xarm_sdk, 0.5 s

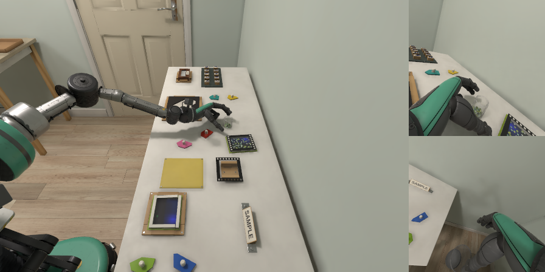R 572 -98 1044, 0 -1 -100, 99 -11 0, 96, tips 15 -12 123, 21 106 124, 4 106 125, -13 107 122, -28 104 102. L 681 653 838, 89 -7 -44, -18 -96 -21, 79, tips 15 6 125, 24 -88 125, 6 -88 125, -10 -40 66, -21 -39 59. Base. Camera 730 -74 1410, -14 72 -68, 98 20 1
right.set_servo_cartesian([571.6, -97.8, 1044.4, 180.0, 0.4, 83.9])
right.set_gripper_position(850)
right.move_thumb(15.0, -12.1, 123.1)
right.move_index(21.1, 105.7, 124.2)
right.move_middle(4.0, 106.3, 125.3)
right.move_ring(-12.5, 106.7, 121.6)
right.move_little(-28.1, 104.4, 102.2)
left.set_servo_cartesian([680.5, 653.4, 838.2, -155.0, -60.6, -32.6])
left.set_gripper_position(703)
left.move_thumb(15.1, 6.4, 124.6)
left.move_index(23.5, -87.8, 125.3)
left.move_middle(5.9, -88.1, 125.0)
left.move_ring(-9.5, -40.2, 65.6)
left.move_little(-21.4, -39.2, 59.2)
base.move(0.0, 0.0, 0.0)

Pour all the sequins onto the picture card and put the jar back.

right.set_servo_cartesian([571.7, -97.9, 1044.2, 180.0, 0.4, 83.9])
right.move_thumb(14.9, -12.0, 123.1)
left.set_servo_cartesian([687.4, 651.9, 831.5, -155.0, -60.6, -32.6])
left.set_gripper_position(634)
left.move_thumb(15.3, 8.0, 124.4)
left.move_index(23.5, -77.8, 125.3)
left.move_middle(5.9, -78.4, 125.0)
left.move_ring(-9.5, -40.3, 65.6)
left.move_little(-21.1, -38.4, 58.5)
base.move(-0.1, 0.0, 0.0)
